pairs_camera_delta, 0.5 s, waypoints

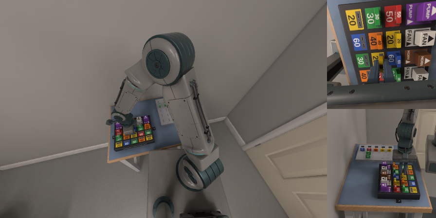R -195 144 685, 0 59 81, -23 -78 57, 8. Camera 709, 0 -59 -81

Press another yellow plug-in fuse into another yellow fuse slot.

position x=+1 y=+9 z=+12 rotation rx=+0.0 ry=+0.1 rz=+0.1 grip=-8
